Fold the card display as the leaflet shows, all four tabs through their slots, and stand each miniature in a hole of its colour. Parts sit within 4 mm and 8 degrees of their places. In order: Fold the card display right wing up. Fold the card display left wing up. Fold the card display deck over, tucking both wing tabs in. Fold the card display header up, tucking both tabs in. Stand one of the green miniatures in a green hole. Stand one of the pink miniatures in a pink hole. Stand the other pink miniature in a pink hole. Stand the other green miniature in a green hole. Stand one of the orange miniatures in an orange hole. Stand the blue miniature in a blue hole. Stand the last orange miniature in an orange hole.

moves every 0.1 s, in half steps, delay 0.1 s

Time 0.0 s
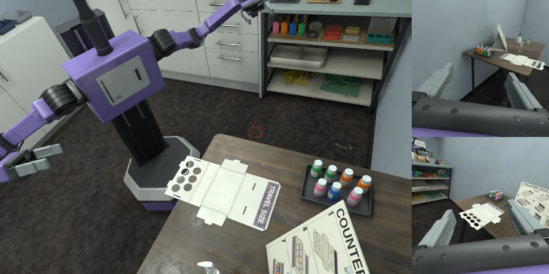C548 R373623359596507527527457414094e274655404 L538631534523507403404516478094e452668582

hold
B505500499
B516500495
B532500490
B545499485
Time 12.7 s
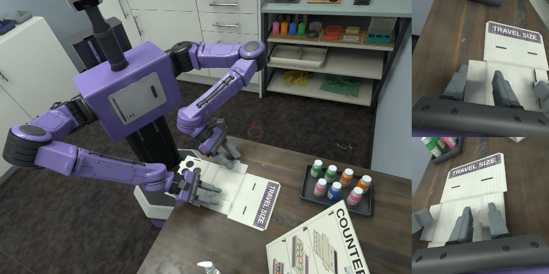C548 R480688351583555491474524407030e371603350 L495686383563568463454493411046e522631459

L504528501
L499518490
L494510483
L494510483
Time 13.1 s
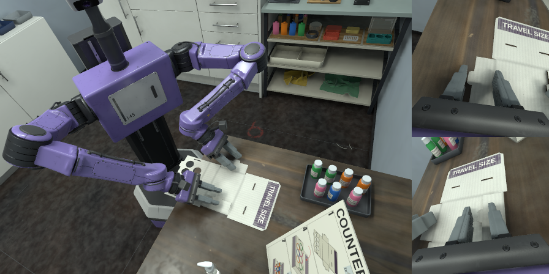C548 R480688351583555491474524407030e371603350 L496690385564568465458493410048e522633458

L496512487
L499504490
L499494490
R500522503 L497482489494502506500
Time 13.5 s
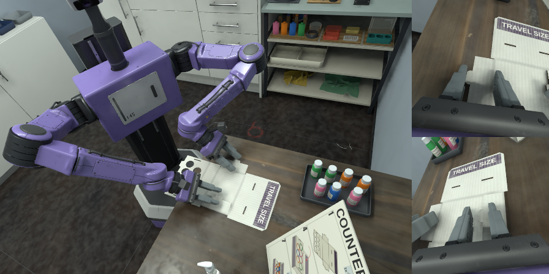C548 R480688352583555491474524407030e371603351 L496690384565568466458495409048e521633457

L496472487490502507500
L496466484487502507500
L493466482486502506500
L493470479
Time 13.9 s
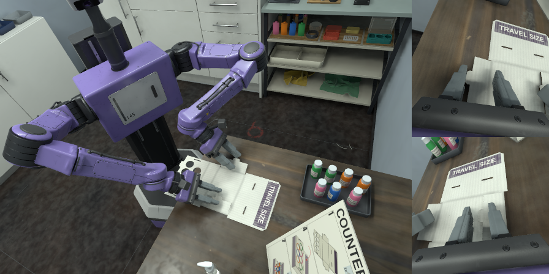C548 R480688352583556491473524407030e371603351 L496686384563569464458491410048e522632459

L495478480
L501494496497502503500
L510512513
R500522503 L514536523
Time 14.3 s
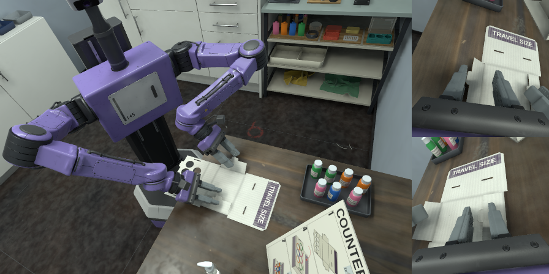C548 R480688351583555491474524407030e371603351 L495682382562568461458487410047e522631460

L513552518500500500500
L503546500
L494526483499500501500
L490494476489500506500
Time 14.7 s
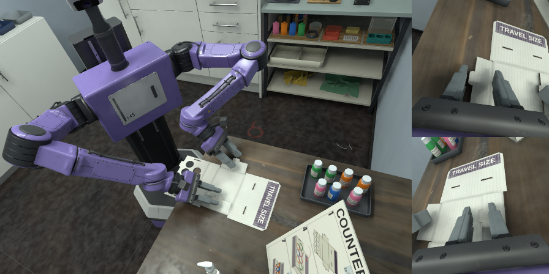C548 R480688351583556491473524407030e371603351 L496688385562568461458487410046e523634462

L493474479482500510500
L490462473480502508500
L488464467484502507500
L485468462494502503500
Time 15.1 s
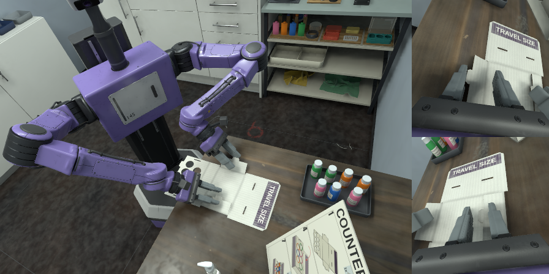C548 R480688352583556491474524407030e371603351 L495685382559567455459478412047e523634462

L485476459501502501494
L485486459506504497500
L483496460504508496489e486502466
L485506465501512496500
